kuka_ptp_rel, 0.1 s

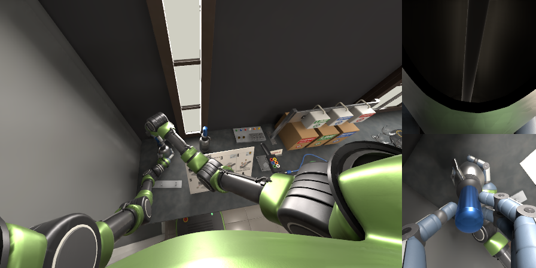R joints -38 30 77 8 -67 169, 570 176 258, 0 0 -100, -66 -75 -1, 26, tips 0 -23 144, 12 21 146, -12 20 145. L joints 9 9 38 104 -61 -35, 605 168 49, 96 -16 -22, -16 -99 0, 37, tips 0 29 143, 12 -26 144, -12 -26 144. Torso joints 841. Base. Camera 103 -10 974, 54 -10 -84, -17 -99 0

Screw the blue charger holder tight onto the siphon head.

R: PTP_REL {A1 1.18, A2 1.27, A3 -2.19, A4 7.26, A5 -3.80, A6 -12.40}
R: GRIP(25.1)
L: GRIP(22.5)
